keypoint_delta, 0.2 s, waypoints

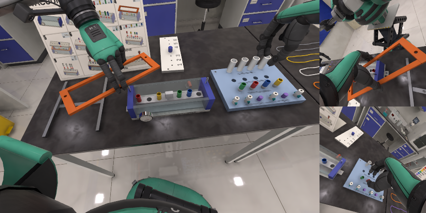R 263 218 292, 1 100 -1, -4 1 100, 23, tips 15 28 124, 23 66 125, 6 66 125, -10 40 66, -21 40 60. L -152 264 285, 3 100 -1, -61 3 79, 91, tips 15 8 124, 24 -97 126, 6 -98 126, -10 -42 56, -22 -42 51. Base. Head 17 46. Camera 1232, -4 83 56, 100 5 0

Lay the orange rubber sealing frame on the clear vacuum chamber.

R500500500500500495500500504t500500500m501501500r500501500l499500499 L547495502522499495477500501t500493502i500505501m500503500r500499499l501501501
